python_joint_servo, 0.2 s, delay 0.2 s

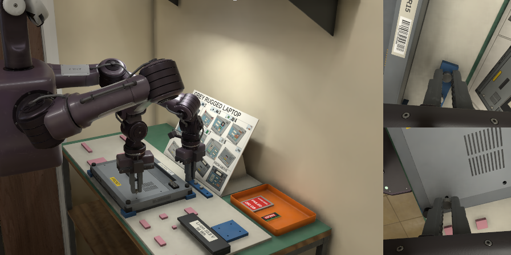R joints 113 22 -122 123 -60 6 -77, 356 -73 863, 0 0 -100, 99 -11 0, 11. L joints 92 -6 -120 45 -68 22 74, 597 12 813, 0 1 -100, 94 33 1, 12. Torso joints 684. Base. Camera -70 -1274 1564, 43 83 -36, 89 -46 1
right.servo_j([1.976, 0.392, -2.123, 2.150, -1.048, 0.104, -1.350])
right.gripper.move(0.011)
left.servo_j([1.599, -0.103, -2.102, 0.784, -1.194, 0.379, 1.289])
left.gripper.move(0.012)
torso.move(0.684)
base.move(0.000, 0.000, 0.000)

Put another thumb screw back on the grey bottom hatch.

right.servo_j([1.994, 0.380, -2.144, 2.152, -1.023, 0.112, -1.529])
right.gripper.move(0.000)
left.servo_j([1.638, -0.084, -2.078, 0.825, -1.223, 0.380, 1.294])
left.gripper.move(0.000)
